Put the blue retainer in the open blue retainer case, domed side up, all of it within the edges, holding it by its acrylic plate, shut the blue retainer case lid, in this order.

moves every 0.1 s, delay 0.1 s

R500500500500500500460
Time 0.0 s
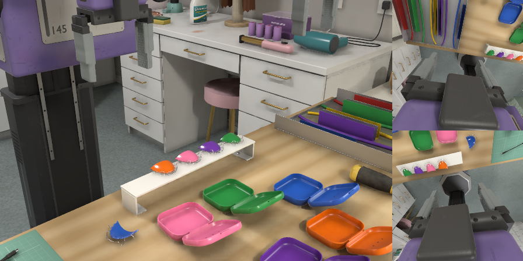C525 R472552411500600500425500434094e393470405 L565548469500600500425500433094e540488549

R501506497502493499460
R501515491504482497469
R502524485506470494500
R503531480508461491500e489542461
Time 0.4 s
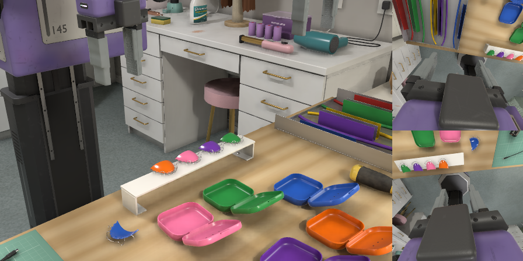C525 R473556409503600504439505421051e392475399 L565548470500600500425500433094e540488549

R503535478508457489500e487549460
R504537478507455487500e486552464
R504538478506454486500e486552470
R504537478505454484500e487551475
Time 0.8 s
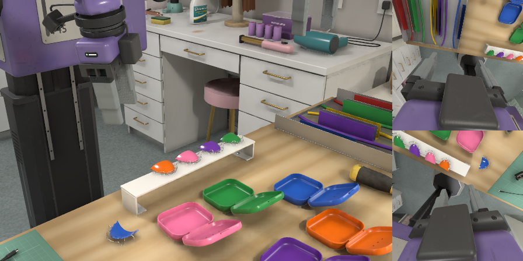C525 R474569401511598517490519402051e387493386 L565548469500600500425500433094e540488549

R503537477504455482500e487549480
R503537477503456481500e488548484
R503537477502456479500
R503536477502457478500
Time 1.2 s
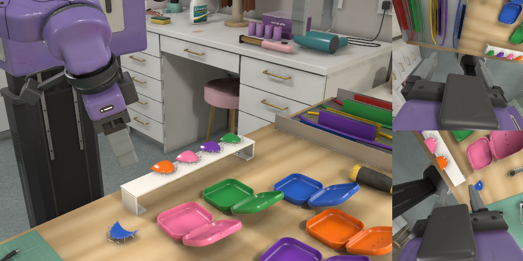C525 R475582393519593531546519413051e383510380 L565548469500600500425500433094e540488549

R503536479501461478500
R503537482500468480500
R503536488499477485500
R502532493499486491500
